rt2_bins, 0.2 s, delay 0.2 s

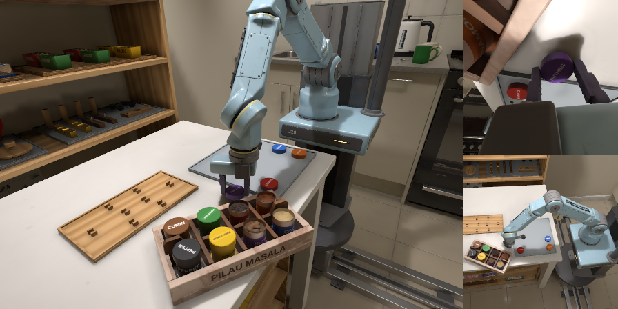R 631 14 27, 0 0 -100, 42 -91 0, 46. Base. Camera 1078 299 400, -72 -52 -46, -56 82 -3

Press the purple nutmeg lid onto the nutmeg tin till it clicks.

0 149 150 152 128 128 128 127 128 128 128
